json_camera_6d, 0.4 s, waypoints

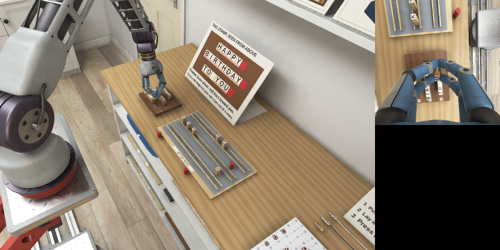R -135 -137 1164, 13 85 51, -88 33 -34, 0, tips 18 -4 146, 18 6 147, -18 11 146, -18 -12 146. Base. Camera 834, 1 -70 -72
{"arm": {"position": [-0.135, -0.137, 1.164], "rotation": [0.463, 0.403, -0.789, -0.878, 0.334, -0.344], "gripper": 0.000, "thumb": [0.018, -0.004, 0.146], "index": [0.018, 0.006, 0.147], "middle": [-0.018, 0.011, 0.146], "ring": [-0.018, -0.012, 0.146]}, "base": [0.000, 0.000, 0.000]}

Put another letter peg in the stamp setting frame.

{"arm": {"position": [-0.139, -0.125, 1.183], "rotation": [0.508, 0.378, -0.774, -0.848, 0.375, -0.373], "gripper": 0.000, "thumb": [0.018, 0.009, 0.140], "index": [0.018, -0.014, 0.136], "middle": [-0.018, -0.007, 0.137], "ring": [-0.018, 0.006, 0.137]}, "base": [0.000, 0.000, 0.000]}
